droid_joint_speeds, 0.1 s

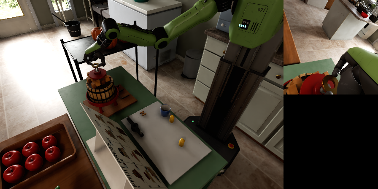R joints 44 33 71 -90 42, 613 -497 289, 1 1 -100, 51 -86 0, 20, tips 17 23 107, 17 70 108, 7 45 63, -10 43 55. Torso joints 782. Base. Camera 953 197 771, -50 -53 -68, -71 70 -2

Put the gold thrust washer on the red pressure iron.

[-0.01, -0.01, -0.01, 0.02, 0.01, 0.95, 0.000, 0.000, 0.000, 0.000, 0.000, 0.000, 0.000, 0.000, 0.000, 0.000, 0.000, 0.000, 0.000, 0.000, 0.000, 0.00]
